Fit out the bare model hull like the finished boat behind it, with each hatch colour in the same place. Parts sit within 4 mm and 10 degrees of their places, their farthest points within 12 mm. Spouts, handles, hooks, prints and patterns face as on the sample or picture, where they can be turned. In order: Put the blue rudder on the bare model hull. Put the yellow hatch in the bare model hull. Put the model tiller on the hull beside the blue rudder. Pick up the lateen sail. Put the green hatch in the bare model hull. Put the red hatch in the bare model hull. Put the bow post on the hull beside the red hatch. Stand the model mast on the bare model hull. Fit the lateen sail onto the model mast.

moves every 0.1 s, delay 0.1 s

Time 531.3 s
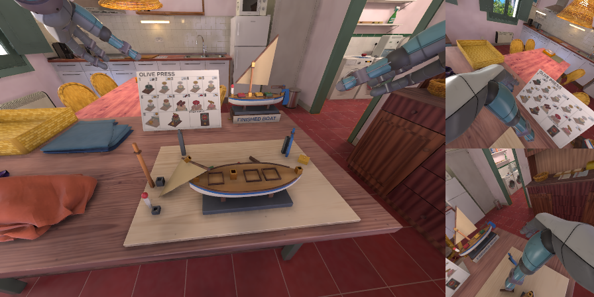C538 R573521329457567561586511549119t521486652i530630654m506630655e668531242 L428513368538568563591487460119t521513652i530370654m506370654e355472239

hold
B497498501
B491494504
B482487508
B472480513
B464474516
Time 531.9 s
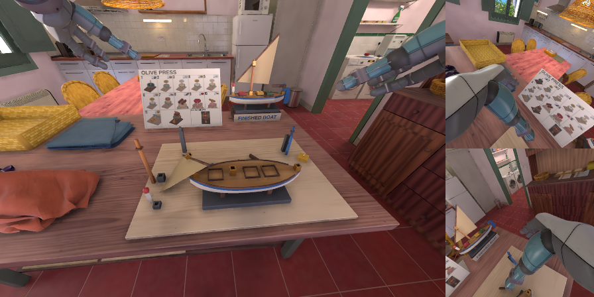C538 R573522329457567561587511549119t521486652i530630654m506630655e668531241 L428514368538568563590487460119t521513652i530370654m506370654e355472238

B458470519
B453466521
B450464523
B450464523
B451464522
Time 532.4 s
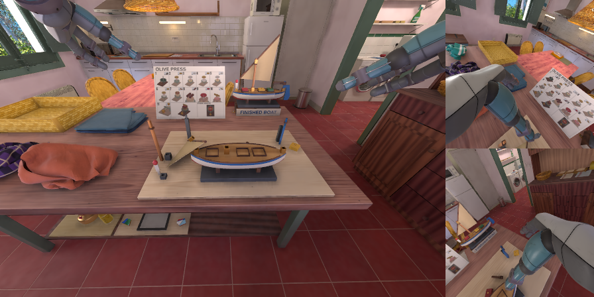C538 R573521329457567561587511549119t521486652i530630654m506630655e667531244 L428513368538568563591487460119t521513652i530370654m506370654e354472243

B453466521
B457469519
B464474517
B471479514
B479485510
